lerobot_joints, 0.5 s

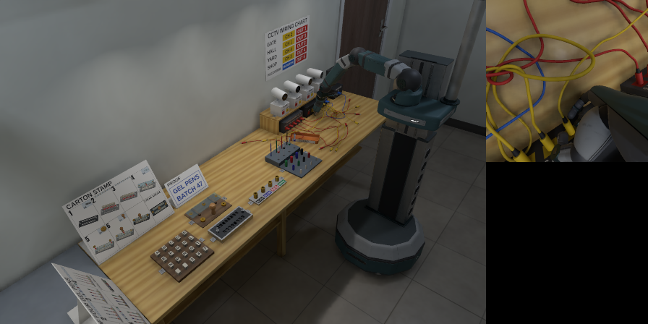R joints 104 79 65 12 -123, -141 -647 28, -64 -48 -60, 69 0 -73, 16, tips 17 25 106, 17 69 108, 6 43 73. Torso joints 778. Base. Camera 1756 622 1243, -54 -60 -59, -71 70 -6
{"j1.pos": 104.2, "j2.pos": 79.3, "j3.pos": 64.9, "j4.pos": 12.5, "j5.pos": -123.3, "grip.pos": 16, "thumb_x.pos": 16.6, "thumb_y.pos": 25.4, "thumb_z.pos": 106.1, "index_x.pos": 17.0, "index_y.pos": 69.2, "index_z.pos": 107.6, "middle_x.pos": 6.2, "middle_y.pos": 43.3, "middle_z.pos": 73.3, "t1.pos": 777.9, "forward.pos": 0.0, "left.pos": 0.0, "turn_left.pos": 0.0}

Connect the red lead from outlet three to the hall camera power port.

{"j1.pos": 103.6, "j2.pos": 71.1, "j3.pos": 79.7, "j4.pos": 5.8, "j5.pos": -122.2, "grip.pos": 16, "thumb_x.pos": 16.5, "thumb_y.pos": 25.5, "thumb_z.pos": 106.1, "index_x.pos": 16.6, "index_y.pos": 69.1, "index_z.pos": 107.6, "middle_x.pos": 6.2, "middle_y.pos": 43.2, "middle_z.pos": 73.6, "t1.pos": 778.0, "forward.pos": -0.2, "left.pos": 0.0, "turn_left.pos": 0.0}
